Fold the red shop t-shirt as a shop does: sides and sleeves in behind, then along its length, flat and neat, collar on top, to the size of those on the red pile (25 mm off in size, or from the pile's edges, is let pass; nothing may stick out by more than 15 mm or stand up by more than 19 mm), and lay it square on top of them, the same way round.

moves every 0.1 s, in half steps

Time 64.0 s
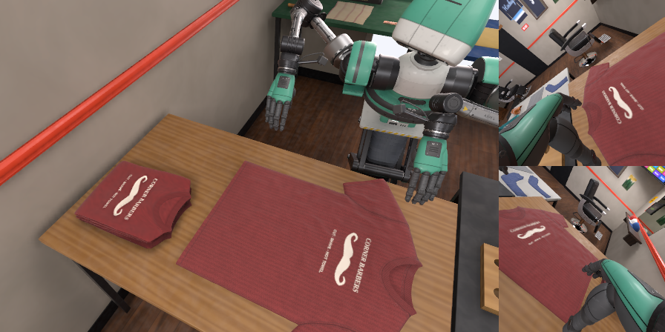C548 R532668459500600500467500406096t515488623i521606624m504606625r487607622l472604602e559625564 L613672389499600500534501594096t515512623i521394624m504394625r487393622l472396602e704646401

hold
B501496498
B503486494
B505473489
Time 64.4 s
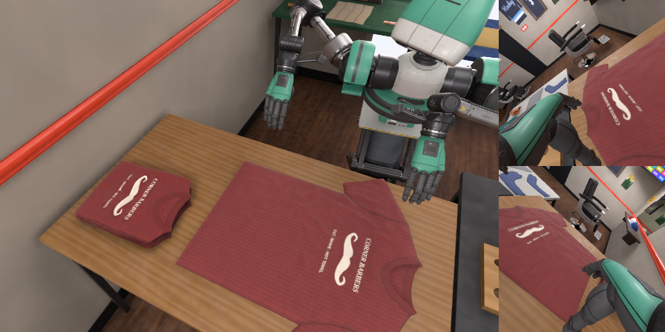C548 R530667461499600500466500406096t515488623i521606624m504606625r487607622l472604602e557625565 L610672389499600500535501594096t515512623i521394624m504394625r487393622l472396602e701646401

R489504502 B507460484
B508450480
B509444478
B509443478
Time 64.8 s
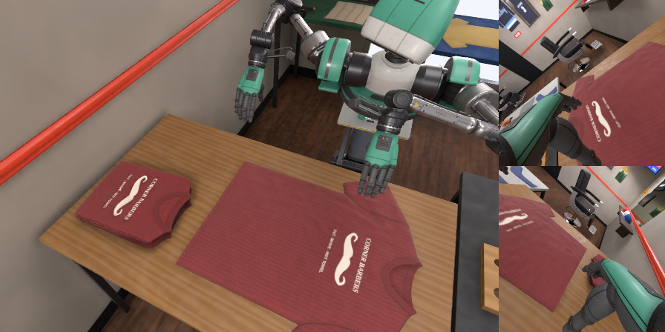C548 R505668473500600500460500408096t515488623i521606624m504606625r487607622l472604602e541624574 L580672397499600500540501591096t515512623i521394624m504394625r487393622l472396602e676646403

B509446478
L504498499 B508453480
B507462484
B505474489
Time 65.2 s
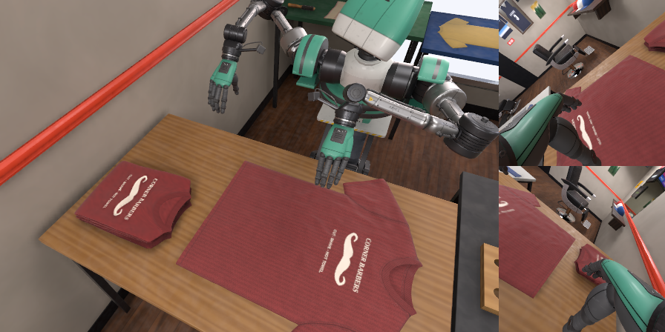C548 R484668485500600500455500411096t515488623i521606624m504606625r487607622l472604602e525625584 L555672405500600500545500589096t515512623i521394624m504394625r487393622l472396602e649646406

B502487495
hold
hold
hold
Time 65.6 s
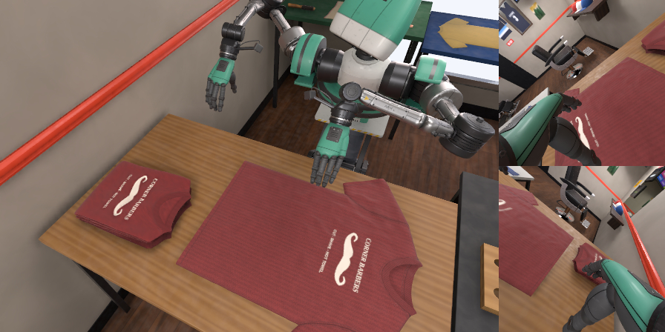C548 R484667486500600500455500411096t515488623i521606624m504606625r487607622l472604602e523625586 L555672405499600500546501589096t515512623i521394624m504394625r487393622l472396602e645646406

hold
hold
hold
hold
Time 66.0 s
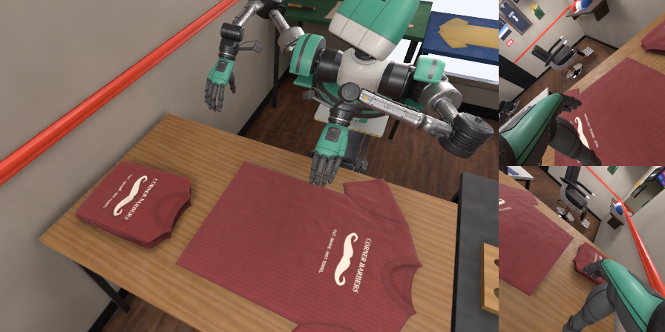C548 R483668486500600500455500411096t515488623i521606624m504606625r487607622l472604602e523625586 L553672405499600500546501589096t515512623i521394624m504394625r487393622l472396602e645646406

hold
R503508493t500504501i500496501m500496500r500496500l500497502 L514508496t500496501i500504501m500504500r500505500l500503502
R503518486t500510501i500490501m500490500r500490500l500493504 L526518492t500490501i500510501m500510500r500510500l500507504
R506526479t500511501i500488501m500488500r500488500l500491504 L537524487t500489501i500512501m500512500r500512500l500509504
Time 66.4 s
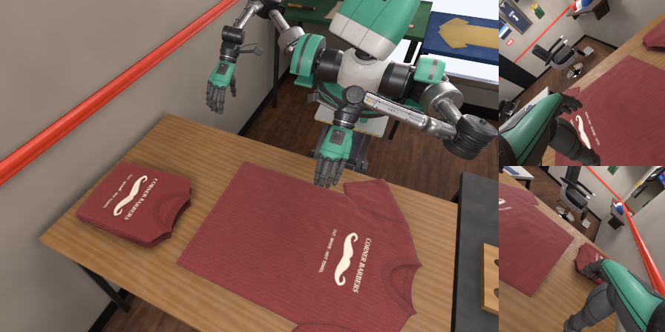C548 R483670484500600500455500411088t515495624i521597626m504599625r488599622l472599605e522624585 L557674404499600500546501589088t515505624i521403626m504401625r488401622l472401605e648648406

R507528478t500513500i500488500m500488500r500488500l501491504 L541524485t500487500i500512500m500512500r500512500l501509504
R508532476t500512500i500489500m500488500r500488500l501492503 L547528484t500488500i500511500m500512500r500512500l501508503
R510536475t500501500i500501500m500499500r500494500 L551532483t500497500i500501500m500501500r500506500
R508538473t500511500i500495500m500496500r500494500l500493501 L553534482t500485500i500508500m500505500r500506500l500507501
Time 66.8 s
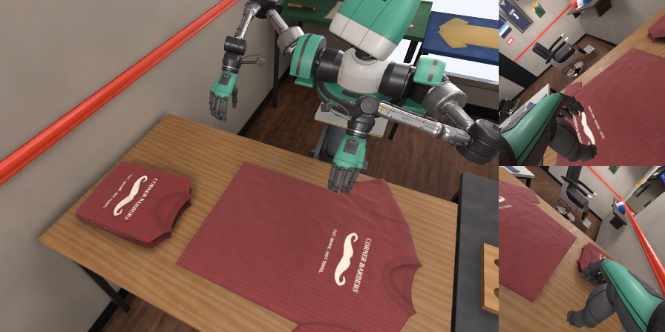C548 R485677479500600500455500411069t515505625i521589626m504589625r488587622l473590609e518623582 L567681401499600500546501589068t515494625i521412626m504411625r488413622l473410609e659652405

R509538470t500503500i500498500r500498500l500496501 L554536481t500496500i500504500m500504500
R510540467t500504500m500495500r500497500l500497500 L559538480e570514511
R510542467t500502500i500499500m500499500 L561538479t500495500i500503500m500502500
R510544467t501516498i500492499m500496499 L563540480t500501500i500500499m500502500
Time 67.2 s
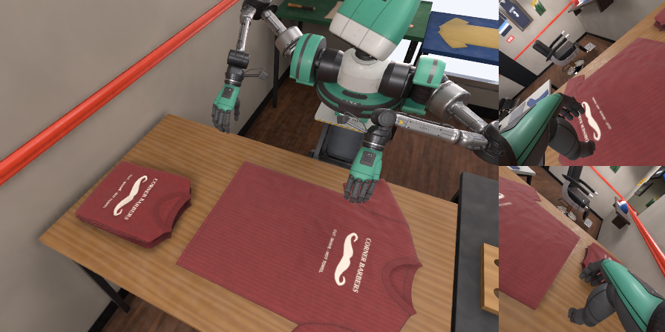C548 R487686472500600500455500411058t515512625i521585626m504585625r488584622l473585609e512621576 L579689397499600500546501589054t515486625i521418626m504416625r488416622l473415609e673656408

R510546467t500500499i500499500m500498500e467496464 L565542479
R511546466t500496500i500499500e466500463 L567542477i500499500
R511546466i500502500e461508463 L567542477
R511546466e458520465 L565542479t500501500
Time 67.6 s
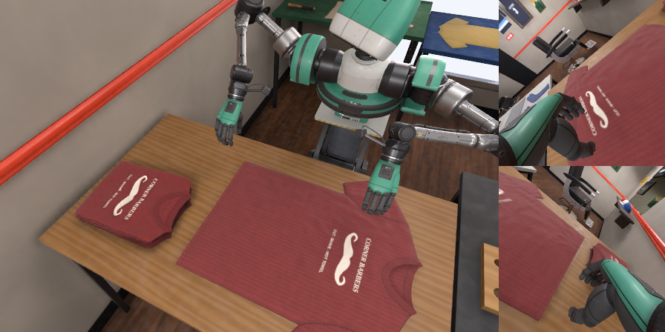C548 R489696465500600500455500411056t515512624i521582625m504583625r488583622l473585609e504622568 L593698392499600500546501589057t515489625i521417625m504417625r488417622l473415609e688659414

R508544466e456530467 L564540477
R507544467t500499500 L563542480
R508544468 L563540480
R509542470 L561538479
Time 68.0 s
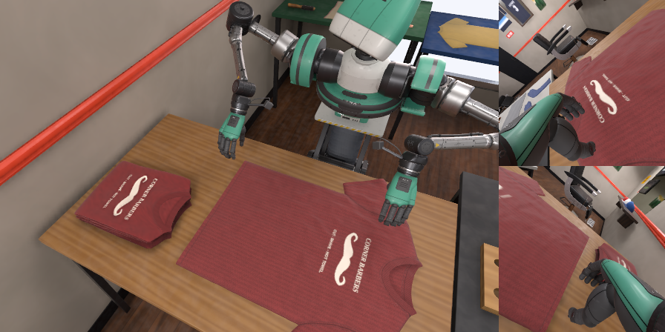C548 R491705458500600501455500411057t515511624i521583625m504583625r488583622l473585609e495630561 L607706388499600500546501589057t515489625i521418625m504417625r488417622l473415609e701661423

R509540470 L557536481502498499500
R507538471 L553534482
R507538474 L551532483
R508534476 L548532482
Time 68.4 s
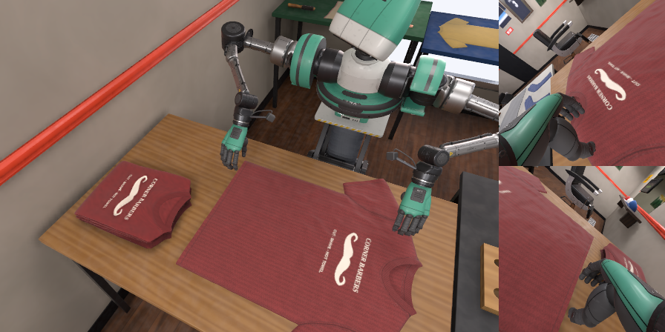C548 R492713452500600500455500411057t515511624i521583625m504583625r488583622l473585609e488646557 L618714384500600500545500589057t515489625i521418625m504417625r488417622l473415609e710660431

R506530479 L545528485
R502528482e504636492 L539524486
R504524485e510606486 L532520491
R505514489500500500500e507556488 L518512495
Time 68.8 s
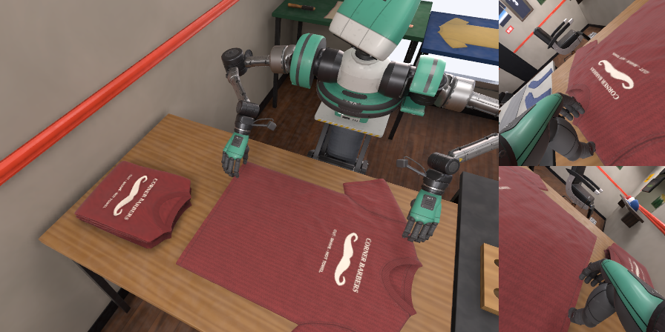C548 R493718448500600500455500411057t515511624i521583625m504583625r488583622l473585609e488672555 L625719381500600500545500589057t515489625i521418625m504417625r488417622l473415609e714659437

hold
hold
hold
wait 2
R500508500 L500508500
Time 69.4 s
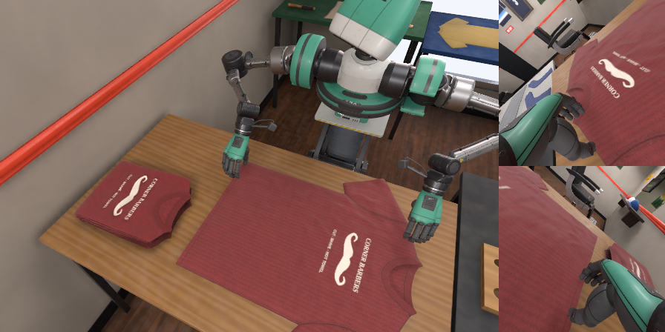C548 R493719448500600500455500411057t515511624i521583625m504583625r488583622l473585609e488674554 L626719381500600500545500589057t515489625i521418625m504417625r488417622l473415609e714659437

R500516500 L500516500
R500522500 L500522500
R500526500 L500526500
R501528502 L500528500
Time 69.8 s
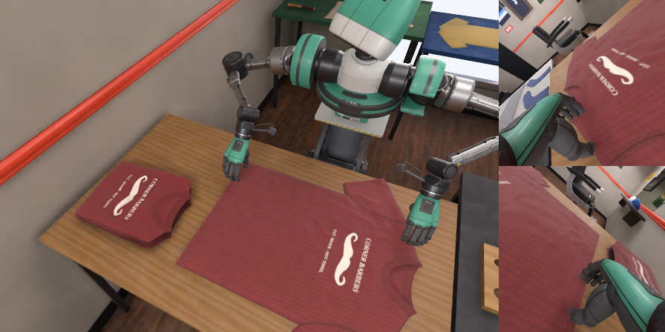C548 R493724448500600500455500411057t515511624i521583625m504583625r488583622l473585609e489676554 L626724381500600500545500589057t515489625i521418625m504417625r488417622l473415609e714660437

R500530500 L498528501
R498530501 L498530501
R498528501 L498528501
R501524502 L500524500
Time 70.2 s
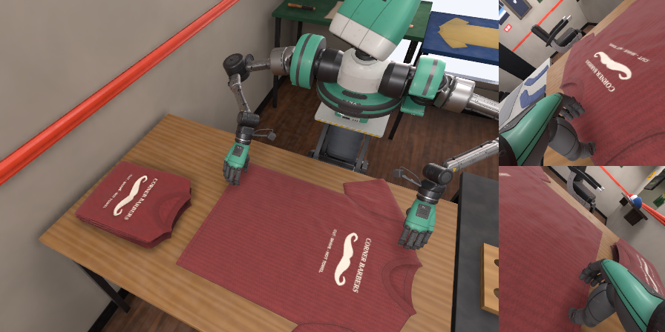C548 R493730448500600500455500411057t515511624i521583625m504583625r488583622l473585609e490678554 L625730381500600500545500589057t515489625i521418625m504417625r488417622l473415609e713661435

R500518500 L501518502
R500510500 L501510502
hold
L500500500
hold
R500500500
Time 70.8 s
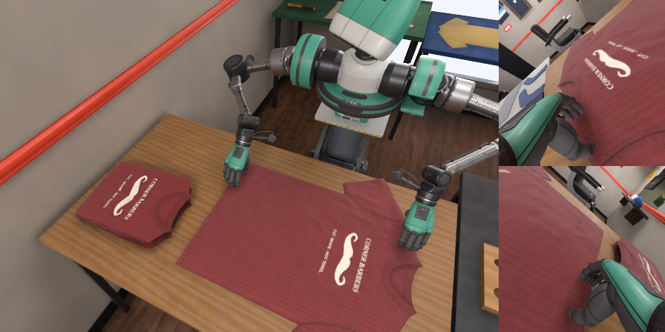C548 R493732448500600500455500411057t515511624i521583625m504583625r488583622l473585609e490680554 L625732381500600500545500589057t515489625i521418625m504417625r488417622l473415609e713662435

R500502500 L500502500
R501506502 L500506500
R501506502 L500508500
R500506500 L500506500
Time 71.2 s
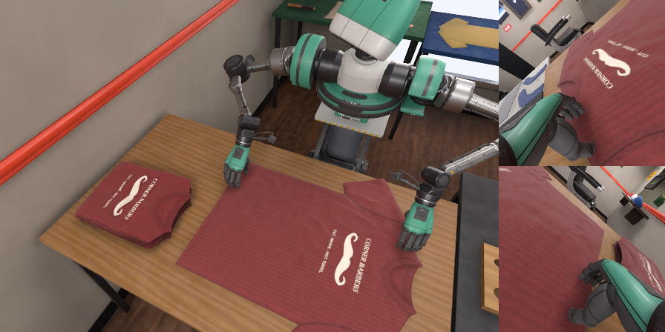C548 R493733448500600500455500411057t515511624i521583625m504583625r488583622l473585609e490680554 L625733381500600500545500589057t515489625i521418625m504417625r488417622l473415609e712662435

R500506500 L500506500
R500506500 L500506500
R500506500 L500506500
R500506500 L500506500
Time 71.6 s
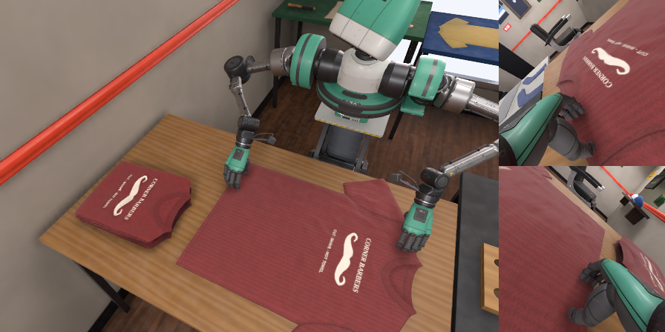C548 R493734448500600500455500411057t515511624i521583625m504583625r488583622l473585609e491681554 L625734381500600500545500589057t515489625i521418625m504417625r488417622l473415609e712662435

R500508500 L500508500
R501508502 L501508502
Li500499500
R500508500
hold
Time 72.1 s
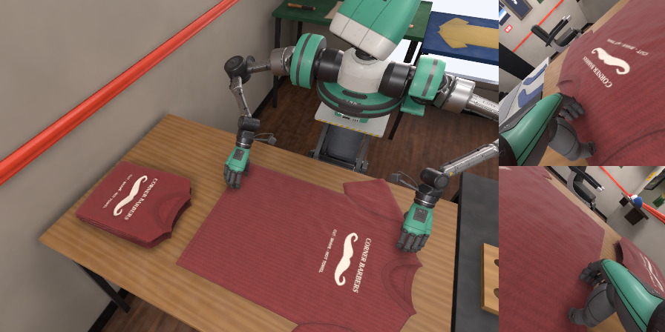C548 R493734448499600499455499411057t515510624i521583625m504583625r488583622l473585609e491681554 L625735381499600499545501589057t515489625i521418625m504417625r488417622l473415609e712662435

hold
Rt500502500i500498500m500498500r500498500l500499500 L500506500502500499500t500499500i500501500m500502500r500502500l500502500
Rt500506500i500497500m500499500r500494500l500494500 Lt500494500i500503500m500501500r500506500l500506500
Rt501513499i500494500m500497500 L500508500499500498500t501487499i500507500m500503500
R501506502t501523497i500489499m500494500r500496500 Lt501477496i500512499m500506499r500504500l500504500
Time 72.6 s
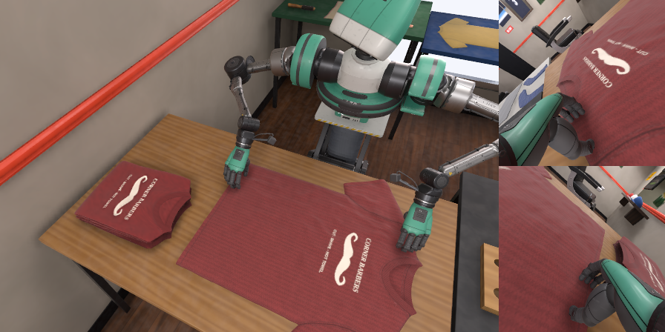C548 R493734448500600499455499411048t515518624i521579625m504581625r488578622l473580609e491681554 L625735381500600498545502589047t515482624i521421625m504419625r488422622l473420609e712662435

Rt502531493i500483498m500491499r500497500l500498500 L501506502500500500500t502470493i500517498m500510499r500504500l500503500
R500506500i500484498m500490499r500495500l500495500 Lt502479495i500515498m500510499r500506500l500506500
Rt501511497i500490498m500493499r500494500l500494500 Lt501492498i500509499r500506500l500506500
Rt500497502i500498500m500498501r500497500l500497500 L501506502t499505502i500501500m500501500r500503500l500503500
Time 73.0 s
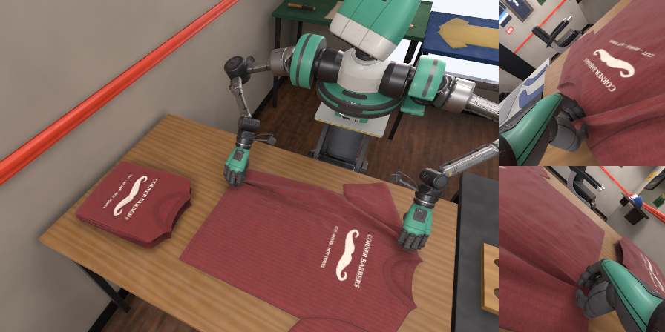C548 R493735447500600499455499411010t517542619i521565623m504570623r488572622l473574609e491681554 L625735381499600498545502589011t517459619i521435624m504430624r488428622l473427609e712662435

Rt499484505i500506501m500503501r500501500l500501500 Lt498516504i500494501m500497501r500498500l500498500
Rt498478505i500510502m500505502r500504500l500504500 Lt498521505i500490502m500495502r500496500l500496500
Rt498480504i500510502m500505502 Lt499517503i500490502m500495502l500496500
Rt499484502i500508501m500505501 Lt500513502i500491501m500495501r500498500
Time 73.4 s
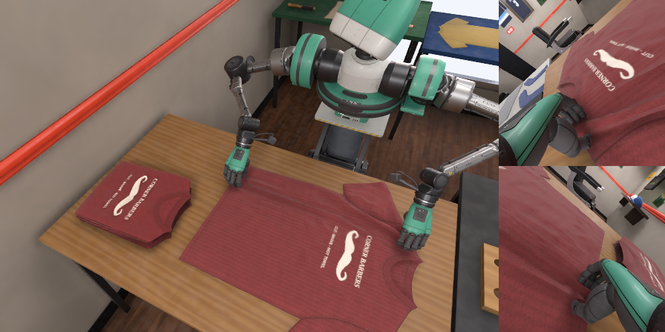C548 R493734448500600499455499411037t515522624i521574625m504574625r488576622l473578609e491681554 L625735381499600498545502589035t515477624i521427625m504426625r488425622l472423609e712662435

Rt499488501i500506501m500504501 Lt500510501i500493501m500496501
R500508500 Lt500508501
Rt500499500i500499500m500499500r500498500l500498500 L501508502t500503500i501500500m500501500r500502500l500502500
Rt501509499i500497499r500495500l500495500 Lt500495500i500503500m500501500r500506500l500506500
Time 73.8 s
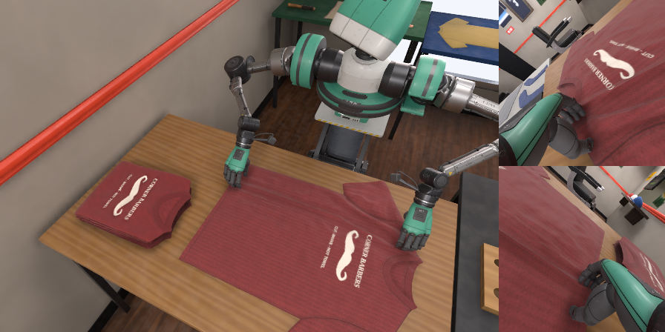C548 R493734448500600499455499411046t514515625i521576626m504575625r488575622l473577609e491681554 L625735381499600498545502589043t515482624i521424626m504424625r488425622l472423609e712662435

Rt501517498i500493499m500497500r500495500 L501506502t501488498i500506499m500503499r500505500l500505500
R500506500t502525495i500489498m500495499 Lt501482497i500509499m500504499
Rt502527492i500487497m500493498r500498500l500498500 L502508499t502480495i500511498m500505499r500501500l500501500
Rt502517495i500489498m500493499r500496500l500496500 Lt501485496i500509498m500505499r500502500l500502500
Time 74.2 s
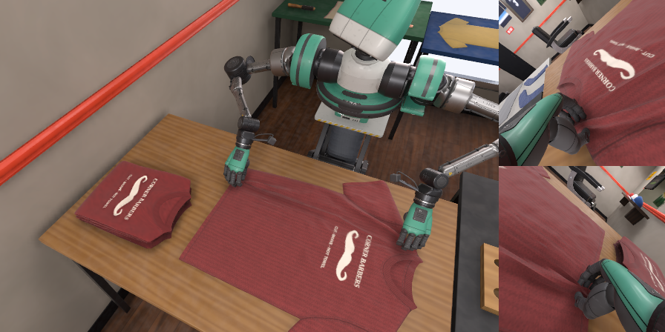C548 R493735447500600500455500411009t517542619i521564623m504569623r488570622l472572609e491681554 L625735381499600498545502589016t516462620i521433624m504429624r488430622l472428609e712662435

R501504502t500503500i500496500r500495500l500495500 Lt500495499i500505499m500504500r500504500l500504500
R501504502t499494503i500499501m500498501r500495500l500495500 Lt499503502i500501500r500504500l500504500
R501506502t499493503i500500501r500496500l500496500 Lt499507503i500500501r500504500l500504500
Rt499493503i500501501r500497500l500496500 L501506502t499507503i500499501m500500501r500503500l500503500
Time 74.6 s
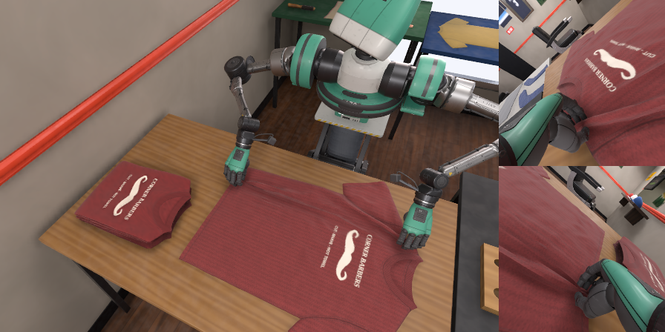C548 R493735447499600499455499411011t516538621i521563624m504566624r488564622l472566609e491681554 L625735381499600498545502589015t515464622i521435624m504432624r488435622l472433609e712662435

Rt499494502m500500501r500497500 L501508502t500506502
R501508502t499495502l500498500 Lr500502500l500502500
Ri500502501 Lm500500501
Rt500495501i500503501m500501501r500501500l500501500 L501508502t500505501i500498501r500499500l500499500
Rt500492501i500505501m500503501r500506500l500506500 Lt500507501i500497501m500499501r500496500l500496500
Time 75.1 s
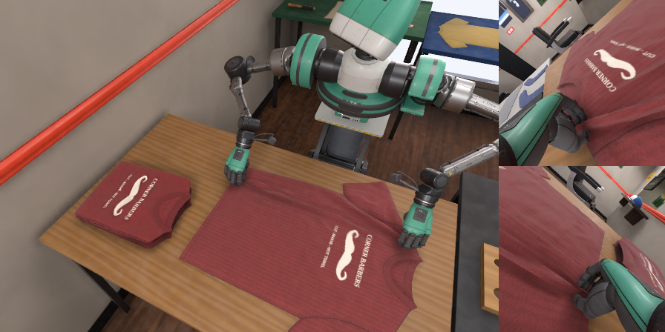C548 R493734447499600499455499411015t515534623i521563625m504566624r488562622l472564609e491681554 L625735381499600498545502589018t515467623i521435624m504433625r488437622l472435609e712662435

R499508503t500490501i500506501m500504501r500508500l500508500 Lt500509501i500496501m500498500r500494500l500494500
R501506502t500491501i500506501 L501508502t500508501i500495501r500495500l500495500
R500506500t499492501i500506501m500504501 Lt500507501i500495501m500498501
Rt499495501i500503501m500501501r500499500l500499500 L500506500t500503501i500497501r500501500l500501500
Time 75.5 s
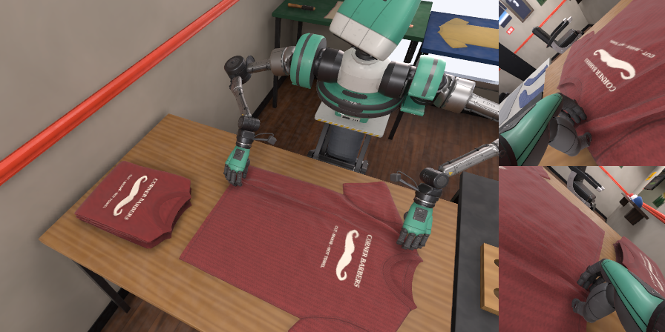C548 R493734448500600499455499411027t515526624i521568625m504568625r488570622l472571609e491681554 L625735381499600498545502589026t515473624i521433625m504431625r488430622l472428609e712662435

Lt501497500i500501500m499500500r500506500l500506500
Rt500502500i500499500r500495500l500495500 Lt501492499i500504500m500501500
Rt501508499i500497499m500499500r500495500l500495500 Lt501490498i500504499m500502499
Rt501513497i500494498m500498499 Lt501491498i500505499r500502500
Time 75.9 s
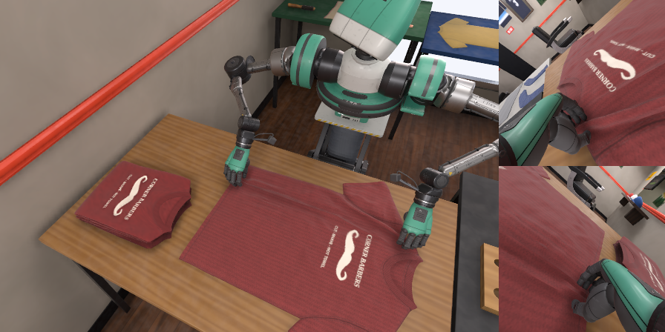C548 R493734448500600499455499411026t515526624i521567625m504568625r488565622l472567609e491681554 L625735381499600498545502589019t516467623i521435625m504432625r488436622l472434609e712662435

Rt502520495i500491498m500495499r500498500 Lt501489497i500507498m500504499r500502500l500502500
Rt502521493i500489497m500494498l501499500 Lt501490497i500507499
Rt502519492i500488496m500494498r500498500l501498500 L502506503t501486495i500509497m500505499r500502500
Rt501512495i500490497m500495499r500497500l500497500 L502506503t500491497i500507498r500502500l501502500
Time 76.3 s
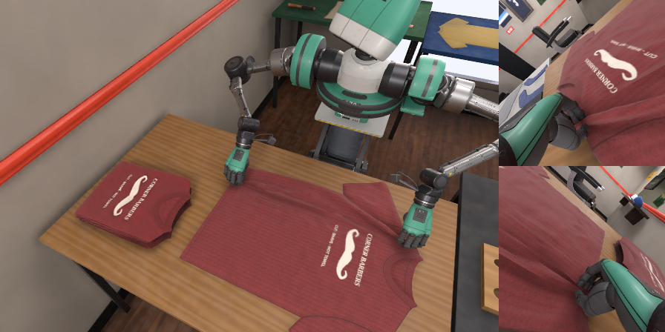C548 R493735447500600499455499411004t517543620i521561624m504563623r488563622l473565609e491681554 L625735381499600498545502589004t517457620i521440624m504437623r488438622l472436609e712662435

R501506502t500508497i499492498m500497500r500497500l500497500 L501508502t500496499i500505499m500503500r500502500l501502500
Rt500505499i499494499r500497500l500497500 Lt499499500i500504500m500501501r500502500l500502500
Rt500501500i500495499m500499500 Lt499502501i500502500r500502500l500502500
Rt500500501i500496500r500498500l500498500 Lt499502501r500502500l500502500
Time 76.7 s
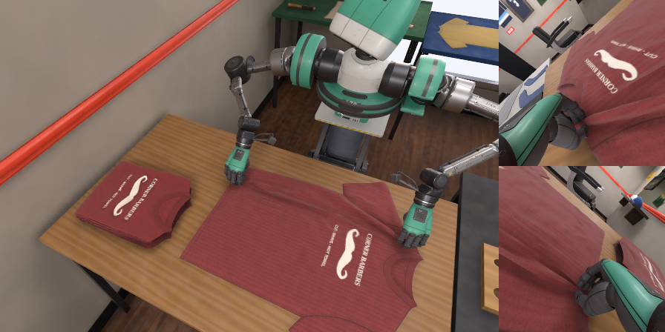C548 R493734447499600499455499411005t517541622i521560624m504561624r488559622l472561609e491681554 L625735381499600498545502589005t516459622i521441624m504438624r488441622l473439609e712662435

Rt499500501m500499501r500498500 Lt499502501r500502500l500502500
R501508502t500502499i500496499l500499500 Lt499500500i500502500m500501500
Rt500510496i500492497m500496499r500498500l500498500 L502506503t500493498i499505499m500502500
Rt501512495i500491497m500496499 Lt501486494i499509497m500504499
Rt501517492i499488496m500495498 L501508502t502479490i499513495m500507498r500501500l500501500
R501506502t502522490i499485495m500494498 L501508502t503477489i500515495r500502500
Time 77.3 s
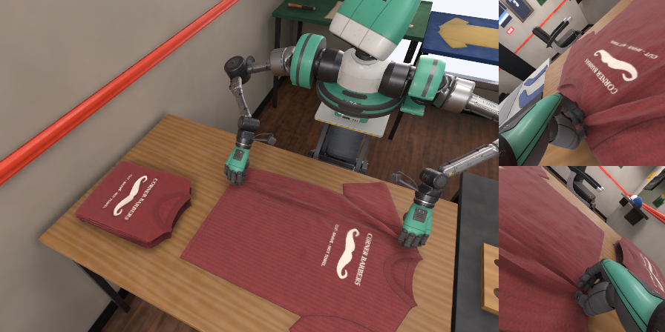C548 R493734447499600499455499411003t516542621i521559624m504559624r488557622l472558609e491681554 L625735381499600498545502589002t516458622i520442624m504441624r488442622l472441609e712662435

Rt503525487i499483493m500493497 Lt503475487i500516494m500507497l500501500
Rt503525487i499482493r500499500 Lt503474486i499517493m501507497r500502499l500501500
Rt503526486i499481493m501492497r500498500l500499500 Li498518493m501508497r500503499l500502500
Lt503474486
